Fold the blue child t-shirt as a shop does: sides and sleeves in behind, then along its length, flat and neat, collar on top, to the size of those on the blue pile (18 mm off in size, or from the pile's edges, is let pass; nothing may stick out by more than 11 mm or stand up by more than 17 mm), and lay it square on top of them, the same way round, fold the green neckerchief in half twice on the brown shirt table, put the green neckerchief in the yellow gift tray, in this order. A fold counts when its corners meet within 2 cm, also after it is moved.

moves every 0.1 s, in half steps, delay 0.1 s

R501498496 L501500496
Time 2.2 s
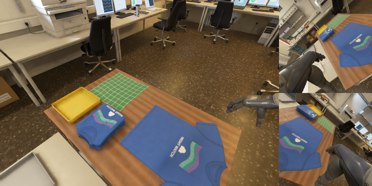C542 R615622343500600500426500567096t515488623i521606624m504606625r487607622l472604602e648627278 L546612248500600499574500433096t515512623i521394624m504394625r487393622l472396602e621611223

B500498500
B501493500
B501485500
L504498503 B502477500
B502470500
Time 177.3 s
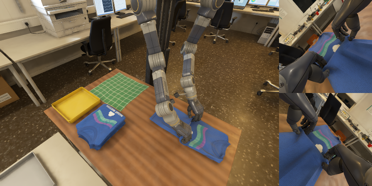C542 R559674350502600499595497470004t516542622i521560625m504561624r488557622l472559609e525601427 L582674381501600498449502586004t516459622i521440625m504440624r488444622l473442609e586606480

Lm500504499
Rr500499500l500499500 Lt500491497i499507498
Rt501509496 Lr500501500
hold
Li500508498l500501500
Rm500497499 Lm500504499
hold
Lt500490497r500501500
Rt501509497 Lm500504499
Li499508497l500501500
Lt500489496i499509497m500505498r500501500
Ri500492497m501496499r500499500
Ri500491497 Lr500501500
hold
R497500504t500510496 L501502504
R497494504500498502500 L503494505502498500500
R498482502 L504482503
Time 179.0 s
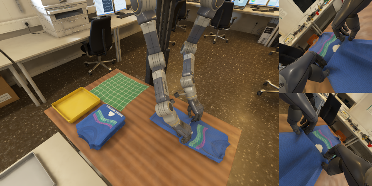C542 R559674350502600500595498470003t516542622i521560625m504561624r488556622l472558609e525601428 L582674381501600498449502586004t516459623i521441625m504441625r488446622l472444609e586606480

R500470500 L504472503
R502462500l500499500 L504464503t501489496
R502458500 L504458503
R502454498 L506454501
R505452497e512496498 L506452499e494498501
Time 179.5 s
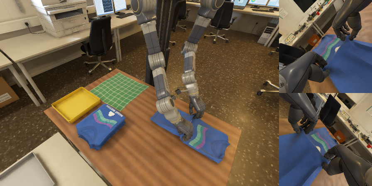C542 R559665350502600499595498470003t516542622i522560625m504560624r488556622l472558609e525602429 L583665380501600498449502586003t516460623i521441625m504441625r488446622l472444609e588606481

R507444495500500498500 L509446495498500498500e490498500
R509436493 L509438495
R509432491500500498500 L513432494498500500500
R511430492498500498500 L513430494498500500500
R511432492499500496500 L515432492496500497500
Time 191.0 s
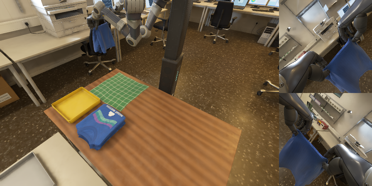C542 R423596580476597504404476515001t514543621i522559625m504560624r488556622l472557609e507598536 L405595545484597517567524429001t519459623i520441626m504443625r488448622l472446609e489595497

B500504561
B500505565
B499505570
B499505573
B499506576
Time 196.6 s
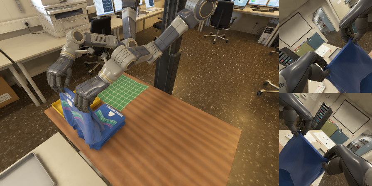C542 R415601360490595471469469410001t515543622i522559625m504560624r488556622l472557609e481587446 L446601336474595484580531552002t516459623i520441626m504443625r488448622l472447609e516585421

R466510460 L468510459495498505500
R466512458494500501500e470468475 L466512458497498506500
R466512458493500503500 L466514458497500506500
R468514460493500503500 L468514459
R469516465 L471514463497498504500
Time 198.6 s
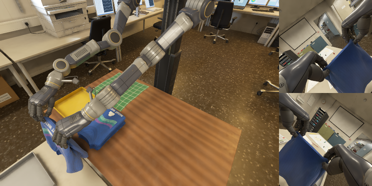C542 R398622340486590459471457415001t515543621i522559625m504560624r488556622l472557609e462575440 L430622315464590477576543549002t516459623i520441626m504443626r488448622l472447609e516575399

R524508528498500502500 L522508530
R526506530498500502500 L526508530500500502500
R527508535496500501500 L529508533500500502500e510530540
R529508535 L529510535497500504500e512528540
R527510533498500500500 L527510533e517528535
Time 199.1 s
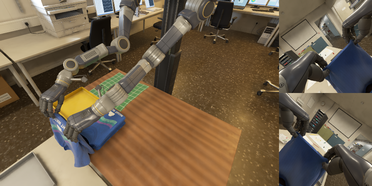C542 R405625348485589456472454416001t515543621i522559625m504560624r488556621l472557609e474587447 L437625324461589475574546548002t516459623i520441626m504443626r488448622l472447609e519586412

R526510530498500500500 L526510530
R526514530498500502500e527522520 L526512530500500502500
R526512530 L526514530
R527514533498500500500 L527514533500500502500
R527514533498500500500 L527514533
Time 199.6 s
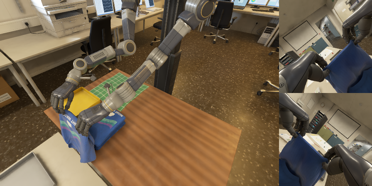C542 R412629356484588455472452417001t515543621i522559625m504560624r488556621l472557609e482594455 L443629332460588474573548548002t516459623i520441626m504443626r488448622l472447609e526594421

R527516533498500502500 L527516533498500502500
R527516535 L527516533
R527516535498500500500 L527518533500500502500
R525516532 L527516533500500502500
R524518530498500500500 L525516532
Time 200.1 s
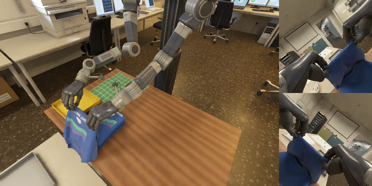C542 R419633365484587453472451418001t515543621i522559625m504560624r488556621l472557609e487601465 L450634341459587473573549548002t516459623i520441626m504443626r488448622l472447609e536600429

R524518528 L524516530
R524516528 L524518528500500502500
R522516528 L522518526
R522518526498500502500 L520518525
R520518525 L521516524
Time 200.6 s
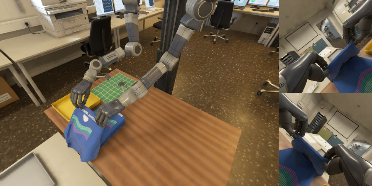C542 R424638372484586452472449418001t515543621i522559625m504560624r488556622l472557609e490605476 L456639348458586473572550547002t516459623i520441626m504443626r488448622l472447609e546604433

R520518525 L521516524
R519516523 L521516524498500502500
R519516523 L519516523
R519516523 L519518523
R519516523498500500500 L519518523
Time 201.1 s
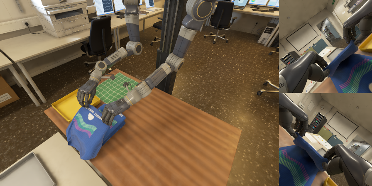C542 R429643379483586452472449419001t515543621i522559625m504560624r488556621l472557609e491607486 L461644354457586472572551547002t516459623i520441626m504443626r488448622l472447609e555607435

R519518523 L519516521
R519518521 L519516521500500502500
R517518521 L519518521
R517518523 L519518521
R519518523498500502500 L519518521500500502500
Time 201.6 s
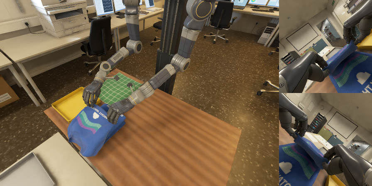C542 R434649384483586451472448419001t515543621i522559625m504560624r488556622l472557609e490608494 L465649360457585472572552547002t516459623i520441626m504443626r488448622l472447609e564608436

R517516521 L519518521
R515516521 L519516521
R515514519 L515514519
R514512516 L513512518
R514510516 L514510516
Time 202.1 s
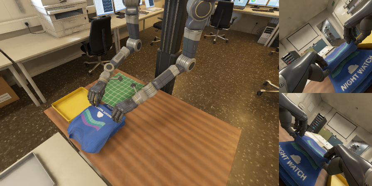C542 R438653389483585450472447420001t515543621i522559625m504560624r488556622l472557609e489608502 L469653365456585472571553547002t516459623i520441626m504443626r488448622l472447609e572608435

R512508516 L512506514498500502500
R512508516 L512508516
R512508516 L512508516500500500500
R512506514 L512506512
R510506512 L512504512
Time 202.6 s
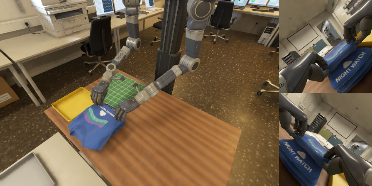C542 R440656393483585450472447420001t515543621i522560625m504560624r488556622l472557609e488607507 L472656368455585471571553546002t516459623i520441626m504443626r488448622l472447609e577607435

R510506512 L510506514
R509504509 L508504511
R505502507 L507502509
R503502507
hold
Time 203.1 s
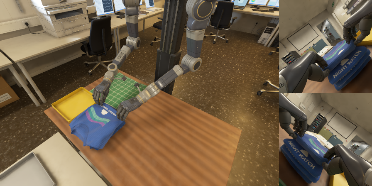C542 R442657395483585450472447420001t515543621i522560625m504560624r488556621l472557609e488607510 L474657370455585471571553546002t517459623i520441626m504443626r488448622l472447609e579607435

R502500502
hold
hold
R500492500 L500492502500500498500
R498486498 L498486500
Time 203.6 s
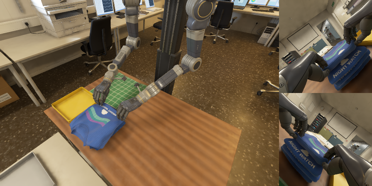C542 R442656395483585450473447420001t515543621i522560625m504560624r488556622l472557609e488607510 L474656370456585471571553546002t517459623i520441626m504443626r488448622l472447609e579607436

R497476493504500499500 L497476493503500496500
R495468491507500497500 L493468493503500494500
R491462491507500497500 L491460491505500495500
R490456488509500497500 L490456488505500493500
R490452488509500497500 L490454486503500492500
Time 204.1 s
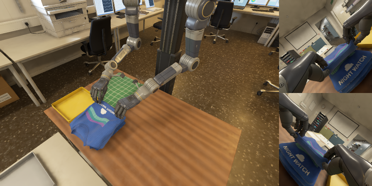C542 R440648392485588455472452417001t515543621i522559625m504560624r488556621l472557609e489607506 L472648368460588475574547548002t516459623i520441626m504443626r488448622l472447609e576608436

R490452488509500497500 L490452486503500492500
R490452486509500497500 L490450486505500493500
R486450484509502497500 L486448484505500493500
R485446481507502497500 L484446483505500493500e468500475
R485442481507500497500 L483444481503500492500
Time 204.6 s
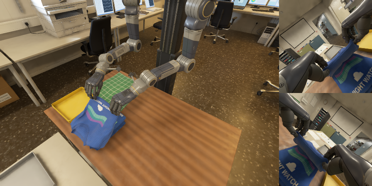C542 R437635388487591462470460414001t515543621i522559625m504560624r488556621l472557609e489608496 L468635364466592479577540550002t516459623i520441626m504443626r488448622l472447609e568608432

R485440481509500497500 L485440477503500492500
R485440481508500499500 L484440483505502495500
R488442486506500499500 L488442486505500495500
R493444491507500497500 L491446493503500494500
R498448498507500497500 L496446499503500494500
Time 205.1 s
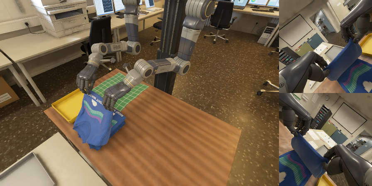C542 R433621384489594468469466411001t515543621i522559625m504560624r488556621l472557609e488607485 L465621359471594482579534551002t516459623i520441625m504443626r488448622l472447609e560607425

R502448502506500499500 L502450502503500494500
R505450505506500499500 L505450505503500494500
R507450507504500499500 L505452507
R507456509504500499500 L507454509503502496500
R509460509504500499500 L508458511503502496500
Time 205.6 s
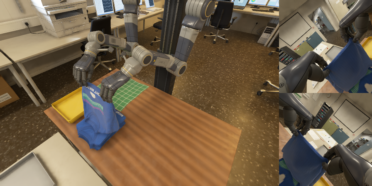C542 R434607385490596473468472409001t515543621i522559625m504559624r488556621l472557609e486604475 L465607360476596485581528552002t516459623i520441625m504443626r488448622l472447609e552605420

R511464510504500499500 L508464511503500496500
R510472512 L510474512
R512480516502500498500 L512480514500500498500
R515486519 L515486519500500498500
R519488523 L519488523500500498500
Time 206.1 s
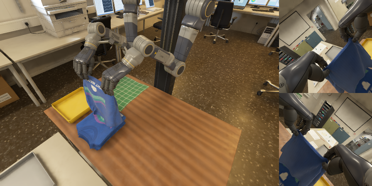C542 R437600388492597476468475409001t515543621i522559625m504559624r488556621l472557609e486604473 L468600363478597486581526552002t516459623i520441625m504443626r488448622l472447609e551604419

R522490526502500500500 L522490526
R522492528 L522490526502500498500
R522492526 L520492525
R517494521 L517494521
R512496514 L512498514
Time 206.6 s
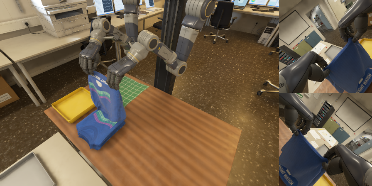C542 R442598394491597477468475409001t515543621i522559625m504559624r488556621l472557609e487605478 L473598370479597487581524553002t516459623i520441625m504443625r488448622l472447609e554606421

R507498509 L507498507
hold
L502498502
hold
R502498502
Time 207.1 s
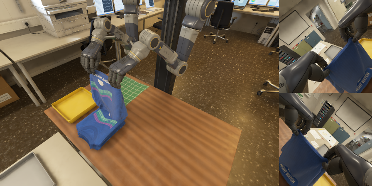C542 R443598395491597477468475409001t515543621i522559625m504559624r488556621l472557609e487605479 L474598370479597487582524552002t516459623i520441625m504443625r488448622l472447609e554606422

B498502500
B494506500
B487513500
R508496501500500500500 B480520500
B473527500
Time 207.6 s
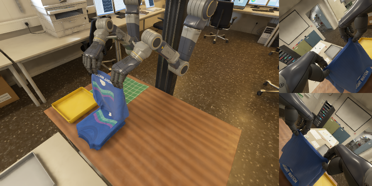C542 R449598396492597477468476409001t515543621i522559625m504559624r488556621l472557609e494605479 L480598371480597487582524552002t516459623i520441625m504443625r488448622l472447609e562606423

B467532500
B462537501
B458541501
B456544500
B454546500
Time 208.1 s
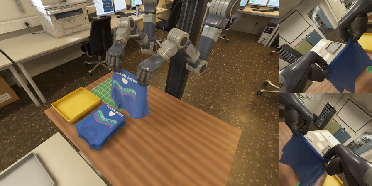C542 R479598400492597477468475409001t515543621i522559625m504559624r488556621l472557609e524605483 L510598375479597487582524553002t516459623i520441625m504443625r488448622l472447609e591606426

B452547500
B451548500
B452547501
B454545501
B457542500
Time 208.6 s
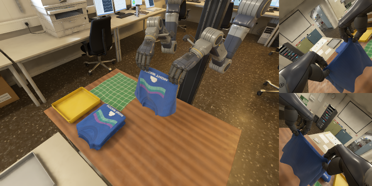C542 R517598404492597477468475408001t515543621i522559625m504559624r488556621l472557609e560605487 L548598379479597487581524553002t516459623i520441625m504443625r488448622l472447609e628606431

B461539500
B466534500
B471529500
B477523500
B483516500
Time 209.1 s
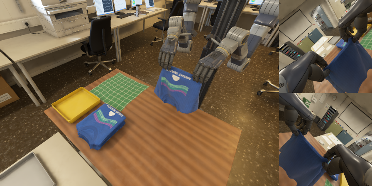C542 R542598406492597477468475408001t515543621i522559625m504559624r488556621l472557609e585605490 L573598382479597487581525553002t516459623i520441625m504443625r488448622l472447609e652606433

B490509500
hold
hold
hold
hold
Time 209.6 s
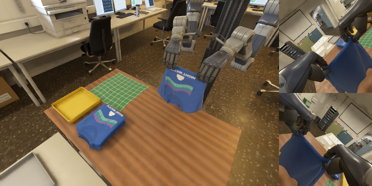C542 R544598407492597477468476408001t515543621i522559625m504559624r488556621l472557609e588605490 L575598383480597487582524553002t516459623i520441625m504443625r488448622l472447609e655606434

hold
hold
hold
hold
R498500502
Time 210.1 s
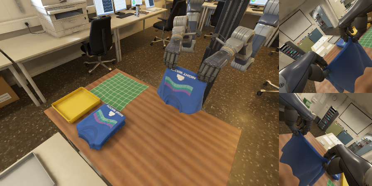C542 R545598407492597477468475408001t515543621i522559625m504559624r488556621l472557609e588605491 L576598383479597487581524553002t516459623i520441625m504443625r488448622l472447609e656606434

hold
R502498502
hold
hold
hold
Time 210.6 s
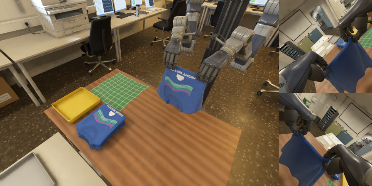C542 R544598407492597477468476408001t515543621i522559625m504559624r488556621l472557609e588605491 L575598383479597487581524553002t516459623i520441625m504443625r488448622l472447609e656606434

hold
hold
hold
hold
hold
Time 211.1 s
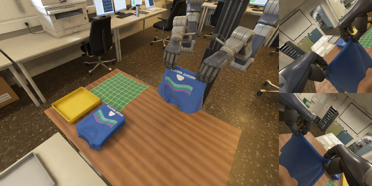C542 R544598407492597477468476408001t515543621i522559625m504559624r488556621l472557609e588605490 L575598383479597487581524553002t516459623i520441625m504443625r488448622l472447609e656606434

hold
hold
hold
hold
R507500507 L507500507
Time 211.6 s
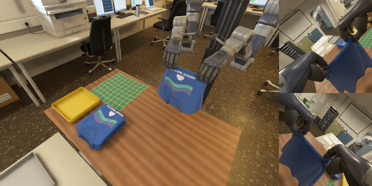C542 R544598407492597477468476408001t515543621i522559625m504559624r488556621l472557609e588605490 L575598383479597487581524553002t516459623i520441625m504443625r488448622l472447609e656606434

R512502514 L514502514
R521504524 L522502526
R529504533 L529504535
R538506542 L534508542
R541508547 L539510545500502498500
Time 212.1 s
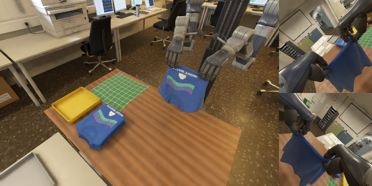C542 R550599414492597477468475409001t515543621i522559625m504559624r488556621l472557609e590607500 L581599390479597487581524553002t516459623i520441625m504443625r488448622l472447609e663607439

R543510549 L543510547
R543512549 L543512549
R541512547 L541512549500500500500
R539512547 L539512545
R539514547 L539514545
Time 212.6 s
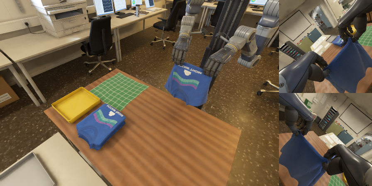C542 R561602427492597477468475409001t515543621i522559625m504559624r488556621l472557609e589607522 L592603403480597487582524552002t516459623i520441625m504443625r488448622l472447609e678607449

R541516545 L539516545
R541518547 L541516547
R543518549502500498500 L543518549
R541520547 L541522547500500498500
R538522542e482460574 L538524542
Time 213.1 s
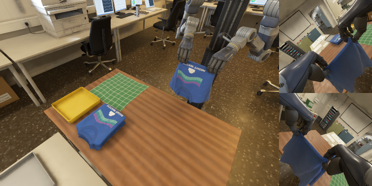C542 R572607440492597478468476408001t515543621i522559625m504559624r488556621l472557609e587599545 L603608415480597487582524552002t516459623i520441625m504443625r488448622l472447609e699601460

R531526535502500500500e484462560 L531524535502500498500
R522526526e491468543 L522526526
R514530516502500498500 L516530517502500498500
R511534510504500499500 L511534510503500496500
R509538507504500499500 L509538507503500496500
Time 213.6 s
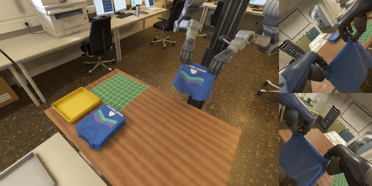C542 R578614446493598479468478408001t515543621i522559625m504559624r488556621l472557609e584592556 L608614422482598489582522552002t516459623i520441625m504443625r488448622l472447609e710594464

R507540505505500497500 L507542505503500494500
R505542505507500497500 L507542505503500494500
R503540505506500499500 L504538503503500494500
R504534503506500499500 L504534501503500494500
R502528500507500497500 L502528500503500494500
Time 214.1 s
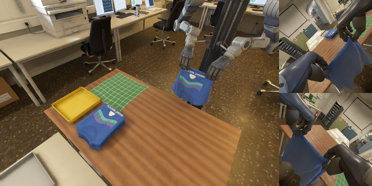C542 R579626448494599485467484407001t515543621i522559625m504559624r488556621l472557609e585591557 L610626423487599492583515553002t516459623i520442625m504443625r488448622l472447609e712592466

R497520495509500497500 L497520495503500492500
R492514489509500497500 L491514491505500493500
R487512482509500497500 L487510482505500493500
R480510475509500495500 L480510475506500491500
R475508468511500496500 L475508468506500491500
